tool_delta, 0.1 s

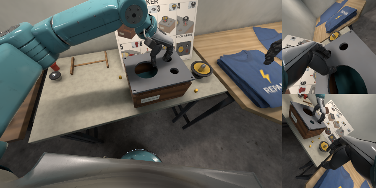R 395 201 212, 0 100 0, -57 0 82, 42, tips 15 18 124, 21 75 125, 4 75 125. L 79 292 331, 2 100 -5, -86 -1 -52, 36, tips 15 -21 124, 20 -71 125, 4 -73 125. Base. Camera 424, 0 86 51, 100 0 0

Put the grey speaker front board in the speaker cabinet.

R500500500500500500501t500500500i500500500m500500500 L500500506500500500485t502470491i500518495m500511497 B500500500
